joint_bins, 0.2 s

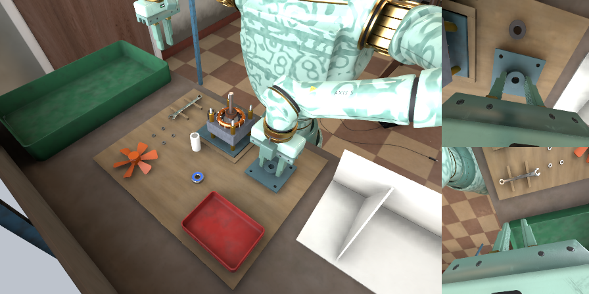R joints 143 70 -107 136 -106 117 -65, 355 -280 1010, 0 0 -100, 100 0 0, 24. L joints 122 38 -120 125 114 -79 106, 423 156 854, 1 0 -100, -2 100 0, 37. Torso joints 224. Base. Camera 777 320 1375, -47 -44 -76, -66 75 -3

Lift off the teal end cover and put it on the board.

128 128 128 128 128 128 128 56 129 128 129 128 130 127 128 130 128 128 128 128
